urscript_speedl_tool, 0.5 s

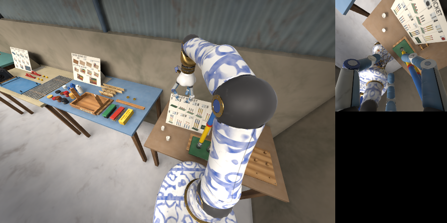R 90 402 467, 0 100 -1, 100 0 -3, 55, tips 0 -36 146, 31 17 146, -31 18 146. Base. Camera 918, 0 75 66, 100 0 0

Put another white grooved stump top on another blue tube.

speedl(in_tool([0.098, -0.125, 0.176, 0.00, 0.00, 0.00]), a=5)
rq_move(155)
set_thumb([0.000, 0.000, 0.000])
set_index([0.000, 0.000, 0.000])
set_middle([0.000, 0.000, 0.000])
set_base([0.000, 0.000, 0.000])
